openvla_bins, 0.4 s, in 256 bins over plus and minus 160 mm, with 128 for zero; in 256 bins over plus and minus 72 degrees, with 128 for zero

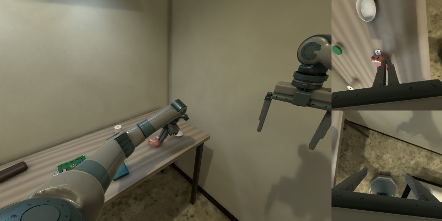R 386 81 490, 0 89 45, 76 29 -58, 128. L -30 178 914, -37 74 56, 44 67 -60, 7. Camera 625, 0 -89 -45

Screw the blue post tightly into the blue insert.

128 128 128 128 128 128 255 128 128 127 128 129 128 7
